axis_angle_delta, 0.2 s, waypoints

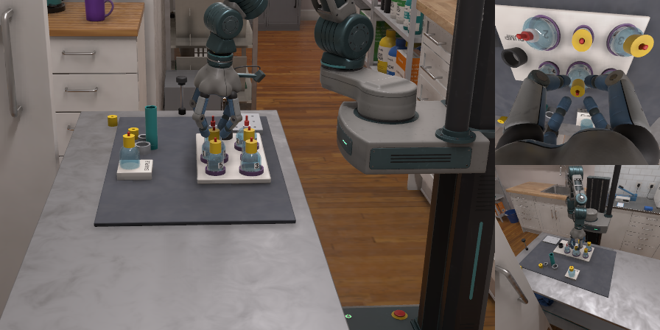R 478 14 109, 8 -7 -99, 66 76 0, 41, tips 0 -30 157, 30 0 157, 0 30 157, -30 0 157. Camera 539 1809 743, -7 -92 -38, -100 7 2

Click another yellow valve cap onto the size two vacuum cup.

position: 0.5 -0.6 2.6; gripper: 4.2; thumb: 0.0 0.0 -0.1; index: 0.0 0.0 0.0; middle: 0.0 0.0 -0.1; ring: 0.0 0.0 -0.1
